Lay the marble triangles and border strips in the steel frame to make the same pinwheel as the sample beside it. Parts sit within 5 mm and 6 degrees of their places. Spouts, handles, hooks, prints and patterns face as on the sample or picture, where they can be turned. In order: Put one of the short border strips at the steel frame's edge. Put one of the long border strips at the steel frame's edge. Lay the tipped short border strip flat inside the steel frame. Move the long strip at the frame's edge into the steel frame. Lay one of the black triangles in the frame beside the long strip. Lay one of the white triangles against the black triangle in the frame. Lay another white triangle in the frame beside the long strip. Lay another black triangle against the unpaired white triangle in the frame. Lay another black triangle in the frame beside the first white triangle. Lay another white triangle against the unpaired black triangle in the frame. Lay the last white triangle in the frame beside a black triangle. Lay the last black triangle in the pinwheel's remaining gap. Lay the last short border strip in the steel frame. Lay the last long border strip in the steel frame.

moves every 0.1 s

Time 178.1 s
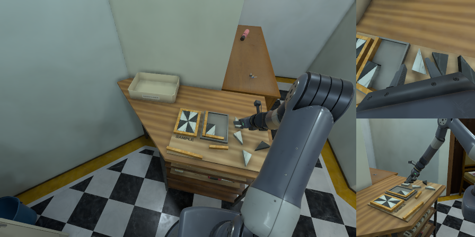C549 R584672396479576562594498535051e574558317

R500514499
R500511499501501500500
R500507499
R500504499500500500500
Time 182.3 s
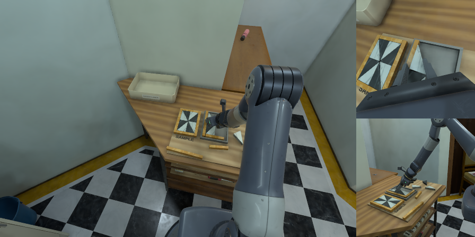C549 R544674401478575562594498535039e551556322

R499501499500500500510
R500499499500500500505
hold
hold
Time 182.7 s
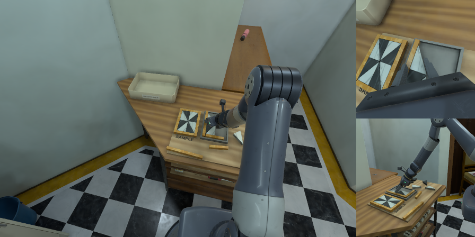C549 R544674401478575562594498535044e551556323

hold
hold
R500493499
R501486499500500500507
R506485499
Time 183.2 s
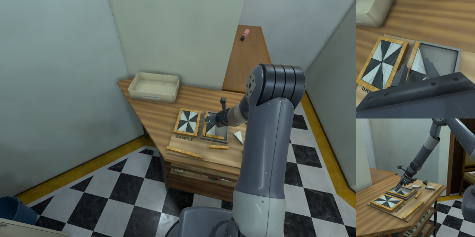C549 R544670401478575562594498535051e550555321

R512488500
R524490502501499501500
R535492502
R544494503501498501500
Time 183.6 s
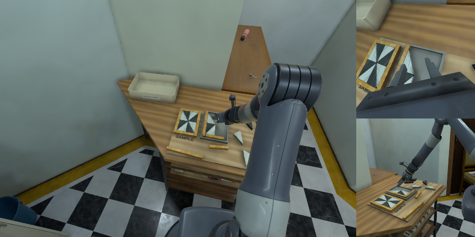C549 R556667402477575562593499536051e556553319

R548495503
R551497503501499501500
R551499503502499500500
R551502504502498500500
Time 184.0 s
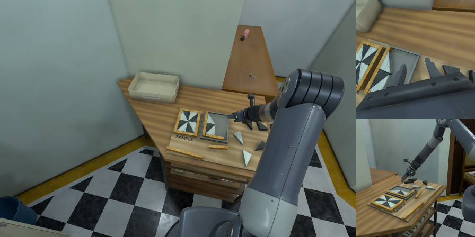C549 R578666403475573563592499539051e569557318

R550503504
R548505503501499501500
R543507503
R531508502501499500500
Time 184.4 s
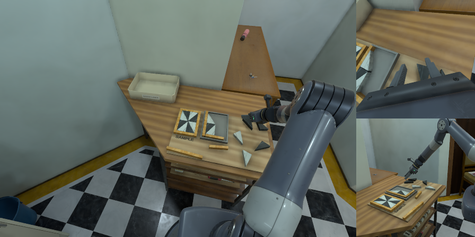C549 R598669405473573563592499540051e581565318

R518508501
R508505500
hold
hold
hold
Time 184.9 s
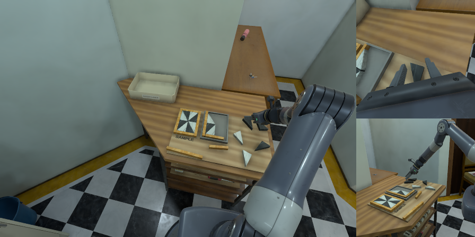C549 R601671405473572563591499541051e584568319

hold
hold
R499499499
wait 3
R500505500
R500511500501499500500
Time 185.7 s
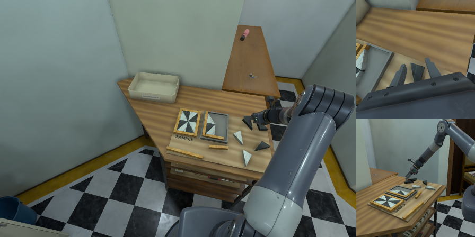C549 R601672405473572563591499541051e584569319

R500514499
R500511499
R499507499
R499503499
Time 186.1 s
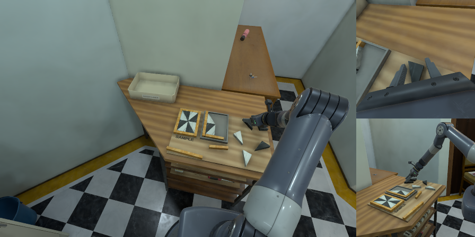C549 R601677405472572564591499541051e585572321

hold
hold
R500499499500500500477
hold
hold
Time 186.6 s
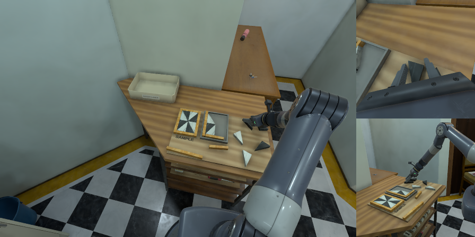C549 R601678405472572564591499541041e585573321

hold
hold
hold
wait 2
R500492499
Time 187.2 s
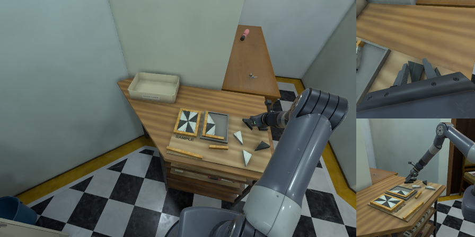C549 R601677405472572564591499541039e585573321

R499484499
R494476500
R487473501500501500500
R475474504500502500500
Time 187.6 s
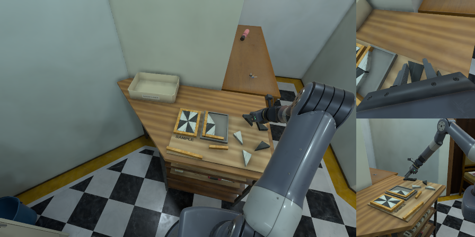C549 R597668406473572564592499540039e582566318

R462480505
R452488507500502500500
R448494507
R445498507500502500500
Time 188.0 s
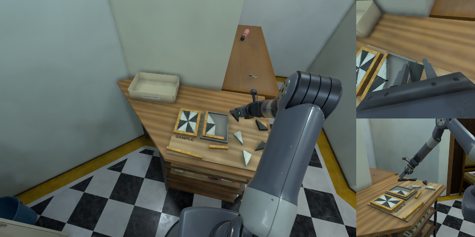C549 R576664409475572565593498538039e570559319

R446501507
R448504507500501501500
R453506507500502501500
R465509504500502500500
